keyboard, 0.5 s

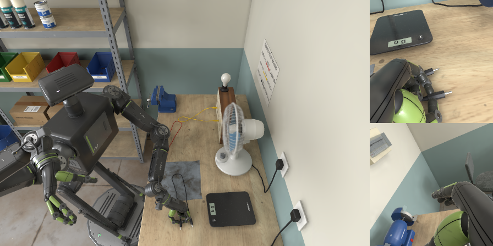R -291 602 311, 87 45 -19, -19 -5 -98, 96, tips 15 -12 123, 21 106 124, 4 106 125, -13 107 122, -28 104 102. L -37 1131 451, 8 87 -48, -99 1 -15, 0, tips 19 -35 106, 20 -56 107, 7 -44 69, -10 -41 61, -21 -40 55. Base. Camera 1977, -1 71 71, 100 2 0

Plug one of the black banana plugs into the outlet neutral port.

R> d1 L> a1 r14 x1 thumb 0 2 0 middle 0 0 -6 ring 0 -1 -4 little -1 -1 -4
